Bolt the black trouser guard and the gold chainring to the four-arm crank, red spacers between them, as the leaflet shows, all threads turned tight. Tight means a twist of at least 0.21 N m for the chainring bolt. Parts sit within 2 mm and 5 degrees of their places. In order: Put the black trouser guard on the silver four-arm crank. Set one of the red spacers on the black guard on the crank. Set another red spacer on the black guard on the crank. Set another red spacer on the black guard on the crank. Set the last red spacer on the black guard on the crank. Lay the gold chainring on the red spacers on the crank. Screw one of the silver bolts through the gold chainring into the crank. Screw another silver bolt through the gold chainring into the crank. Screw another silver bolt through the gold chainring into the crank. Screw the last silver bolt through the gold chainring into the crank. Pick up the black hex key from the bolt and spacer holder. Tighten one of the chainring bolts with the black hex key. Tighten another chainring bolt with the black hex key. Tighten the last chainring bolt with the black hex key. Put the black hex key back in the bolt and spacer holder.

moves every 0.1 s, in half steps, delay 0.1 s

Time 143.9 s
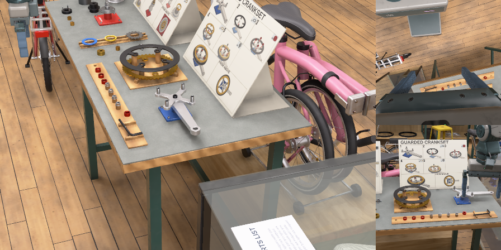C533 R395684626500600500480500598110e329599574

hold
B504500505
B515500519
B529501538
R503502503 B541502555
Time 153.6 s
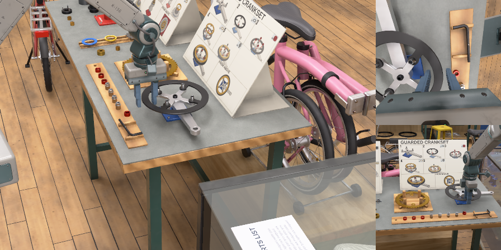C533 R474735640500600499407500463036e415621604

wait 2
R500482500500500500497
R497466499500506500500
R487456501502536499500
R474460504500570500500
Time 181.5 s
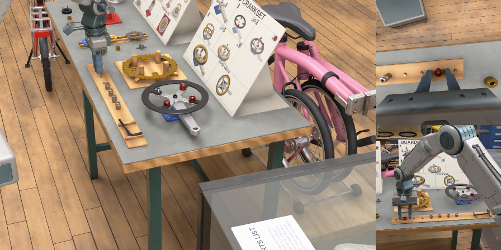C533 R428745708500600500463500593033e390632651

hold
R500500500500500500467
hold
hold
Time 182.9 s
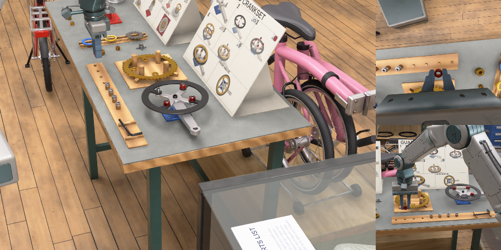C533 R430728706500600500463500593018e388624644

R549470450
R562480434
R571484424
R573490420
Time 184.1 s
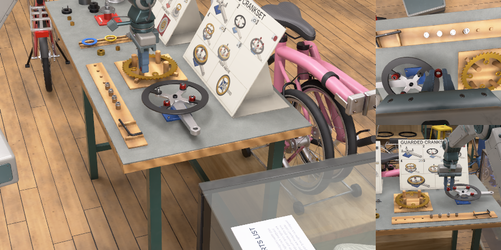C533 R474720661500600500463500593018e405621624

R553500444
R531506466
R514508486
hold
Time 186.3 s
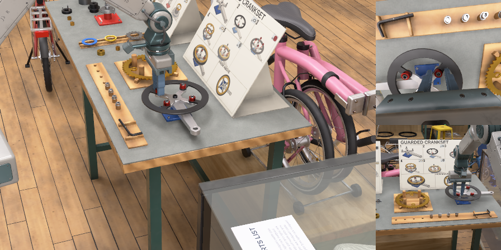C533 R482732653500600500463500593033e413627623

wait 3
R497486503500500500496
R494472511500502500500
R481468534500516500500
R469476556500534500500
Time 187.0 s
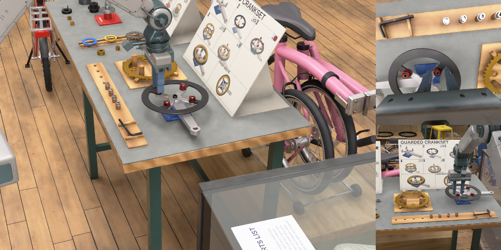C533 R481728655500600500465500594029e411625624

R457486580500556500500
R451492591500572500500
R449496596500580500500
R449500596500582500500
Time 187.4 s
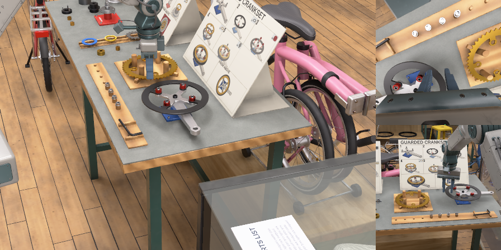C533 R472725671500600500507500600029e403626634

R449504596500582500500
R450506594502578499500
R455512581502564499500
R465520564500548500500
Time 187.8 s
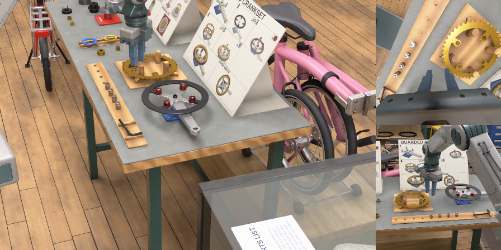C533 R461726691500600500559500580029e395630646

R479528539501526502500
R490530519501510502500
R497518503
R500506500
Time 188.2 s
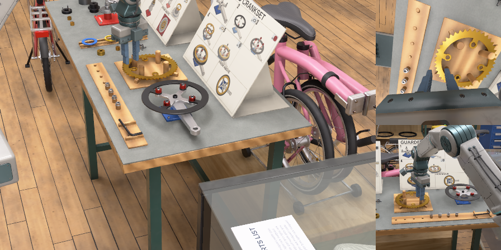C533 R457731698499600500572501569029e395634650

R500500500
hold
R500502500
R499512498
R498522496
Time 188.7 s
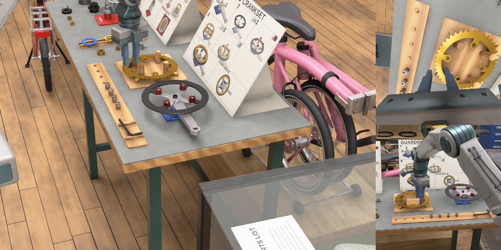C533 R457732698499600500572501569029e395635650

R499530498
R499530498
R500530500
R499528498
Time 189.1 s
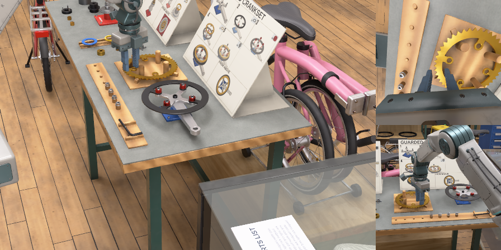C533 R456738698499600500572501569029e396637652

R500528500
R500524500
R500514500
hold
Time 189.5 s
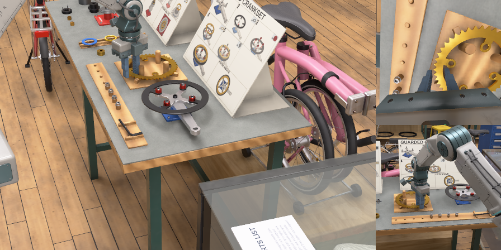C533 R456743698499600500572501569029e397639653

hold
R500500500501500497471
hold
R500498500500500500500
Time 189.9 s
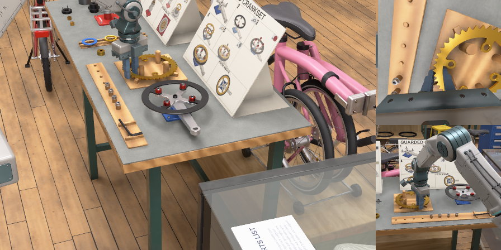C533 R456744698500600500572500569020e397639653

hold
hold
hold
R500480500
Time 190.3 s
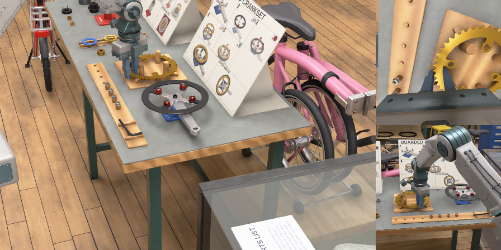C533 R456744698500600500572500569020e397639653

R500460500
R500444500
R499440498
R501436497500504500500
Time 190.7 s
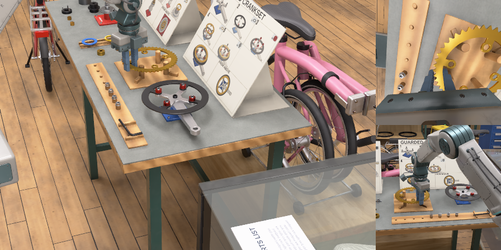C533 R456734698500600500572500569020e395634650

R503436492500508500500
R508448473500518500500
R517462452500528500500
R524476432500534500500
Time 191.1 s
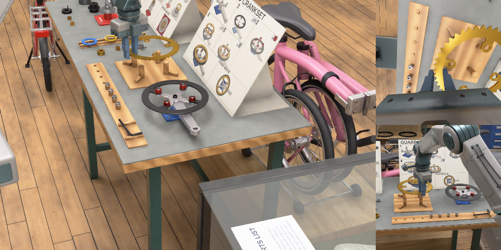C533 R458723693500600500580500560020e393629646

R528488420500538500500
R530496414500540500500
R530498414500540500500
R528500415499540498500e501488482
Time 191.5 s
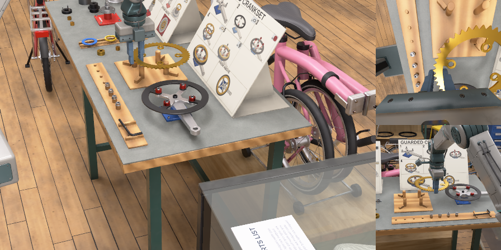C533 R464721676499600500594501535020e394625640

R528500415499540498500
R529498417502540499500
R530498414500538500500
R528504420500530500500
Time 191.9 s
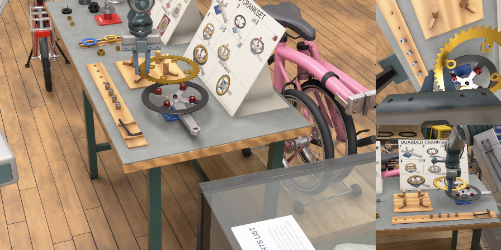C533 R470721658500600500600500507020e396623636

R523506430499518498500
R515508453499508498500
R506508478
hold
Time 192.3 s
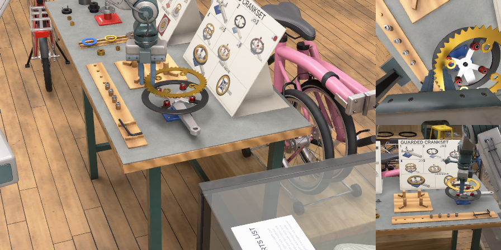C533 R474723648500600500600500498020e398622633

R500502500
hold
hold
R500514500
R497528499
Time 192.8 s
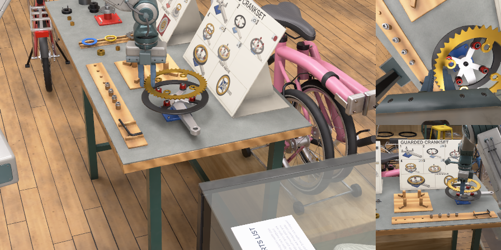C533 R474724648500600500600500498020e399623633

R499530498
R500522500
R500516500
R500514500
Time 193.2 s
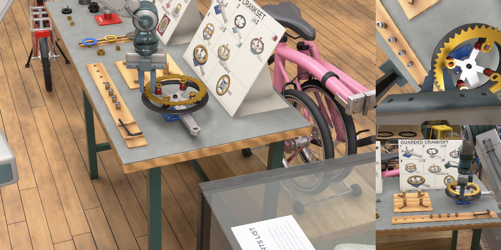C533 R474729648500600500600500498020e400625635

R500508500
hold
hold
R500500500500500500510
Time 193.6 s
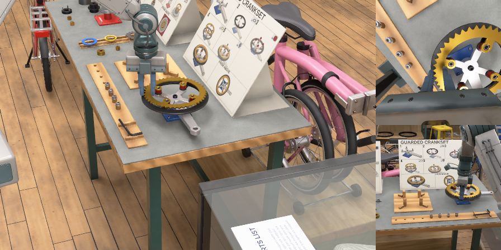C533 R474731648500600500600500498020e401625635

R500500500500500500509
hold
hold
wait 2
R494486500500498500500
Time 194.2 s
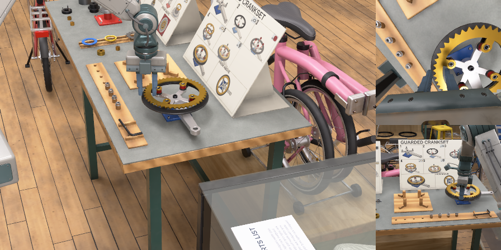C533 R474731648500600500600500498029e401625635

R486472502500488500500
R469470504500450500500
R459480506500410500500
R453490506500390500500
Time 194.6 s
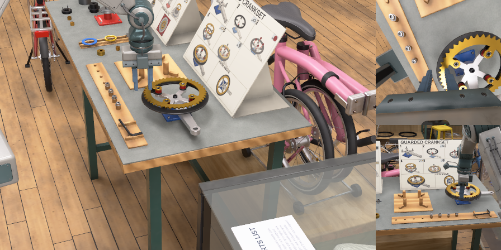C533 R468726648500600500595500532029e397620630

R453496506500386500500
R453500506498384501500
R453506506498384501500
R455514505498386501500
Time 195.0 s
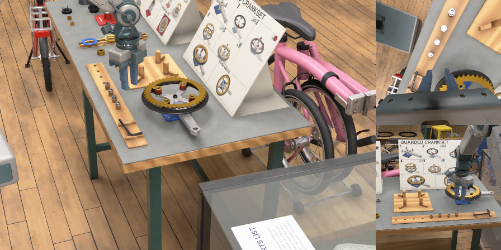C533 R458726650500600500540500592029e394614623

R461522505500388500500
R472534505501400502500
R482542503501420502500
R491538499498454501500
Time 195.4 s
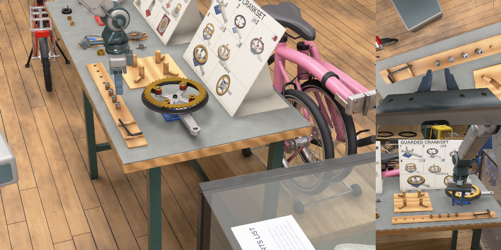C533 R452733650500600500470500595029e396614619

R497524499
R500510500500498500500
hold
R500500500
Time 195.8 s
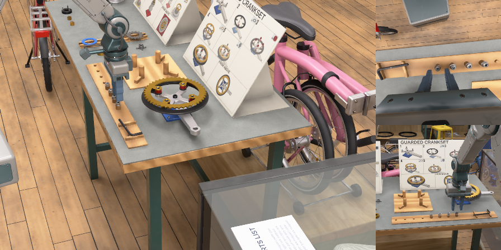C533 R452736650500600500463500593029e398615620

hold
R500502500
R499510498
R498520496
R498526496
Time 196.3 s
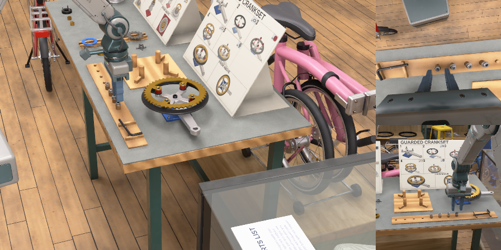C533 R451737650500600500463500593029e398616621

R499524498
R500514500
hold
hold
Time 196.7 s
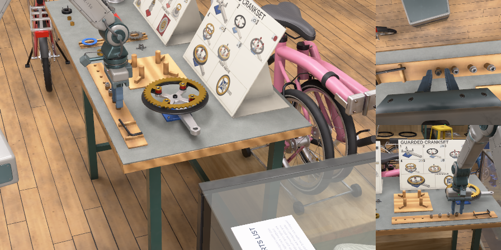C533 R451741650500600500463500593029e400617622

R500500500500500500471
hold
hold
hold
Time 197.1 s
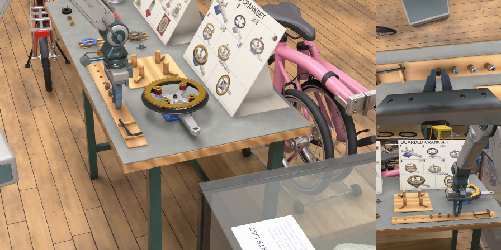C533 R451741650500600500463500593012e400617622

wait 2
R502482499
R502464499500496500500
R500442500500476500500
R500432500500450500500
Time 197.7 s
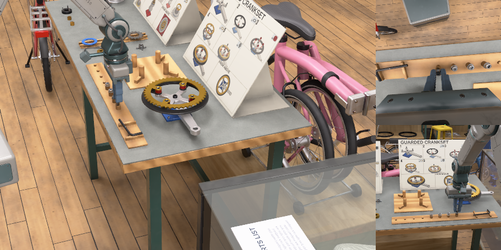C533 R451734650500600500457500590012e397614619

R510436498500430500500
R524450495500418500500
R543464493500406500500
R557474492500394500500
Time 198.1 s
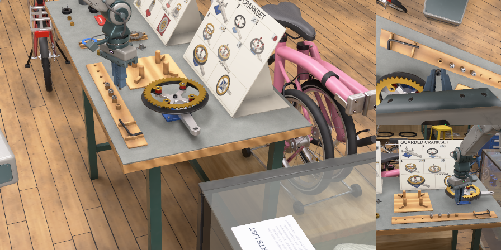C533 R456723649500600500415500552012e397612612

R567482490500386500500e543518485
R571488488500384500500
R572494490500384500500
R571496488499384498500
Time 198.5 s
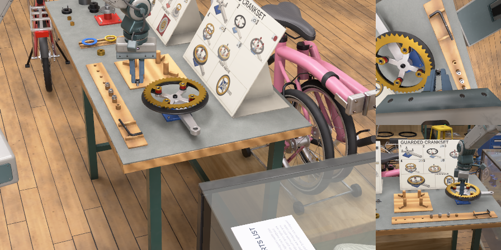C533 R471720647499600500404500473012e407616608

R572496490499384498500
R572496490500384500500
R571496488500384500500
R571498488502384499500
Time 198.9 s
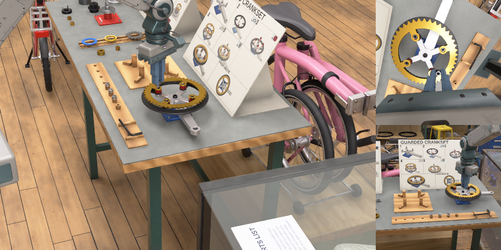C533 R486719645500600500456499410012e419624603

R571496488502384499500
R572498490500388500500
R572500490500410500500
R565504491499436498500
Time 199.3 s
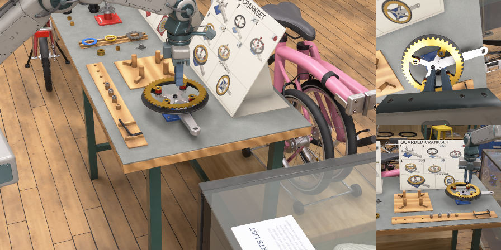C533 R501719643499600500530500405012e430635598

R543506493501466497500
R520508496
hold
hold
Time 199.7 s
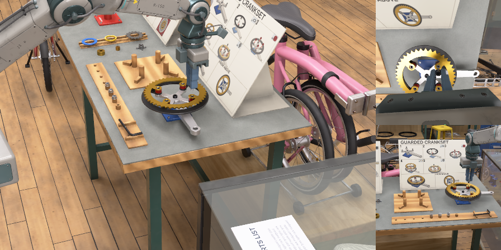C533 R507720642500600500544500410012e434640598

R501500502
hold
R500500500
R499502498
R500508500
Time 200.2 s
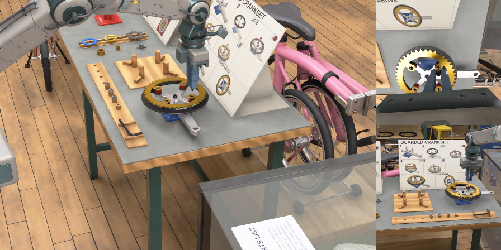C533 R507720642500600500544500410012e434640598

R500516500
R501520502
R500518500
R500516500
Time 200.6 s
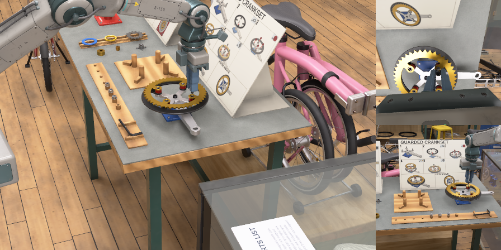C533 R507723642500600500544500410012e434641598

R500514500
R500510500
hold
hold
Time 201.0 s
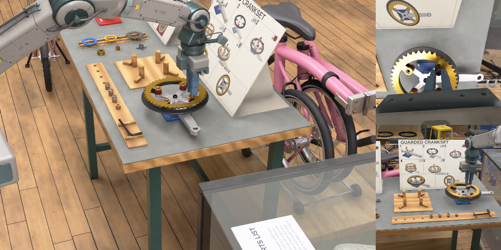C533 R507726642500600500544500410012e435642598

hold
R500504500
R500510500500508500500
R500510500500550500500
R500504500500594500500
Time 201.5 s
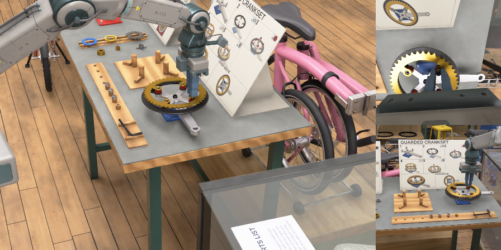C533 R507727642501600500531500405012e435642599

R500504500500620500500
R500504500500626500500
R500504500500626500500
R500504500501626502500
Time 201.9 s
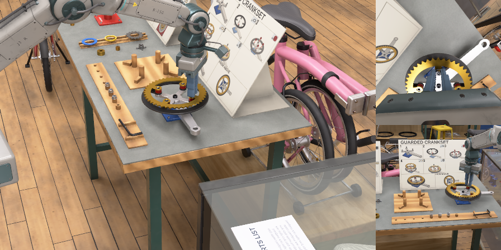C533 R507727642501600500448501415012e432640604

R500504500501626502500
R500504500500626500500
R500502500498626501500
R500502500498626501500
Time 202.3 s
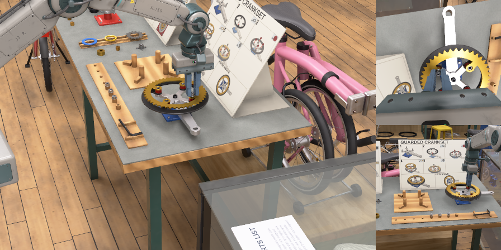C533 R507727642500600500401500488012e430639610

R500502500500626500500
R500502500500626500500
R500502500500624500500
R500502500500624500500
